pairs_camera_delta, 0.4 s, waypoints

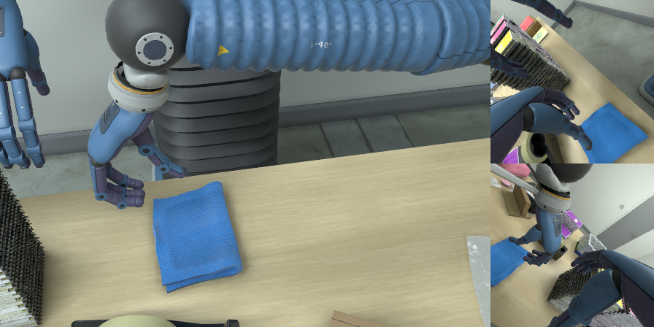R -266 -55 639, 1 70 71, 17 70 -69, 116, tips 15 -27 139, 23 111 142, 6 111 142, -11 111 137. L -120 20 679, 34 60 72, 91 -40 -9, 46, tips 15 -11 144, 23 -72 142, 6 -72 142, -10 -73 137. Camera 636, -1 -70 -71

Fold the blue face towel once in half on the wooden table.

done
